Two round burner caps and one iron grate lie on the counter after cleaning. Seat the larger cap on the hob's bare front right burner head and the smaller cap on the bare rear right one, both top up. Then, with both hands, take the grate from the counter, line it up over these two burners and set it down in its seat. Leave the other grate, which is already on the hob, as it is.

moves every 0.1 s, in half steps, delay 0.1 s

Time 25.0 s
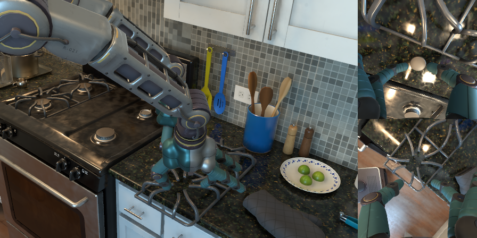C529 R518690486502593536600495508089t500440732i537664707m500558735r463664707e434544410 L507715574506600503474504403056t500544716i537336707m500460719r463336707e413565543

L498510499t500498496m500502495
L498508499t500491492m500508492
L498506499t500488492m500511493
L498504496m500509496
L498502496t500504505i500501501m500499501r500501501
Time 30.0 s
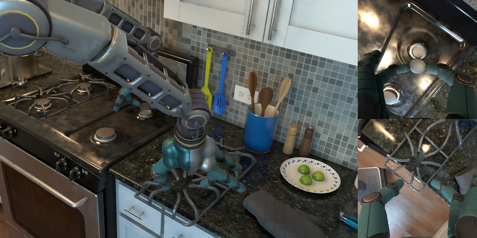C529 R518690486502593536600495508089t500440732i537664707m500558735r463664707e434544410 L473705645495598521600506495043t500538709i537376732m500466712r463376732e406570556

L505500536
L504498518
hold
L498494496
hold
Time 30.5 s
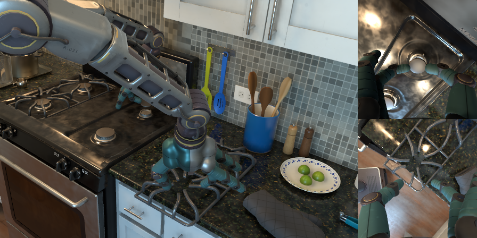C529 R518690486502593536600495508089t500440732i537664707m500558735r463664707e434544410 L474706654493598521600507500043t500538709i537376732m500466712r463376732e404583561

L497494498501498498500
hold
hold
hold
hold
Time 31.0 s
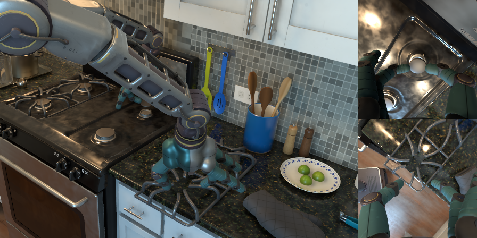C529 R518690486502593536600495508089t500440732i537664707m500558735r463664707e434544410 L474705654494598521600506501043t500538709i537376732m500466712r463376732e404582560

L496494495500500500500
L495492494
Lt500493498m500515492
L496492495
hold
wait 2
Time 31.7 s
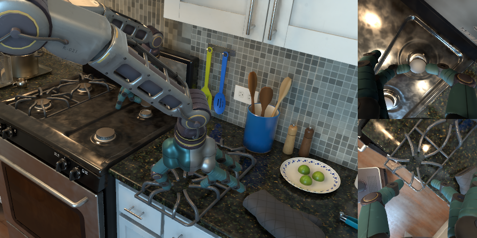C529 R518690486502593536600495508089t500440732i537664707m500558735r463664707e434544410 L474705654494598521600506501043t500539710i537376732m500467711r463376732e404581560

L495506496
L495516496
L495528496
L495528496
L495524496
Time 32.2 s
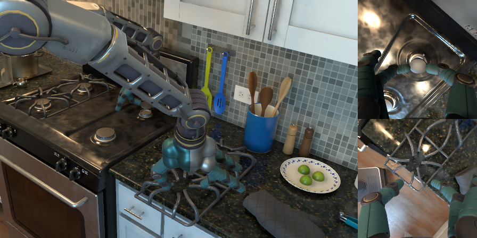C529 R518690486502593536600495508089t500440732i537664707m500558735r463664707e434544410 L474709654494598521600506501043t500539710i537376732m500467711r463376732e404584561

L497514498
L495510496
L494510495
L495508496
L498506496t500494497m500510495
